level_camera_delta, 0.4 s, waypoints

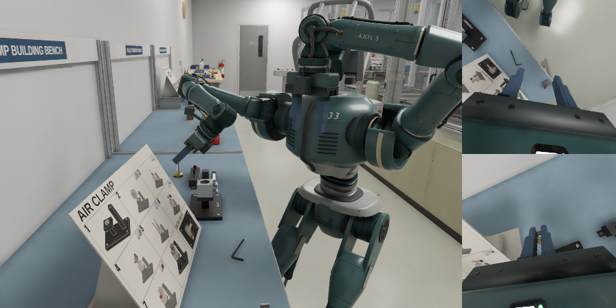R -168 330 999, -71 70 9, 14 1 99, 9. L 181 166 754, 0 100 0, 68 0 -73, 56. Base. Camera 517, 0 30 95, 100 0 0

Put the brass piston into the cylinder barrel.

R580506508501517499491 L500500500500500500500 B500500500
